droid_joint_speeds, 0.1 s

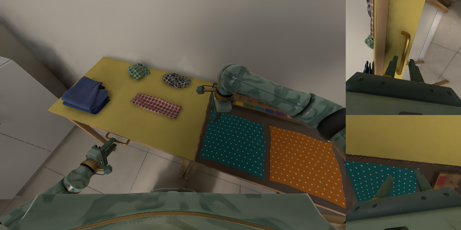R joints 65 39 -70 104 101 -113 7, 470 -184 819, 1 0 -100, 100 0 1, 58. L joints -19 49 -26 105 -84 -19 38, 374 292 698, 86 -29 -42, -39 14 -91, 31. Torso joints 285. Base. Head 0 58. Camera 157 0 1305, 53 0 -85, 0 -100 0

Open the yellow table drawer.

[0.00, 0.00, 0.00, 0.00, 0.00, 0.00, 0.00, 0.47, 0.18, -0.10, -0.04, -0.09, 0.21, 0.11, -0.29, 0.72, 0.000, 0.000, 0.000, 0.00, 0.00, 0.00]
